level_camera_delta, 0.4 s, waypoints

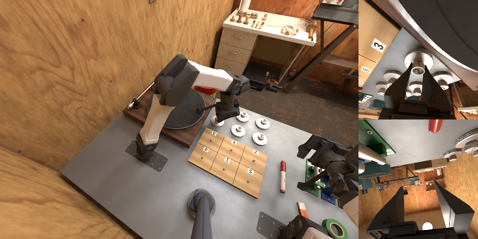R 511 529 234, 39 45 81, -90 1 43, 75. L 202 608 451, 25 97 1, -3 -1 100, 29. Camera 1456, 0 81 59, 100 0 0

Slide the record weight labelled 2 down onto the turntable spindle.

L496476498498496504490
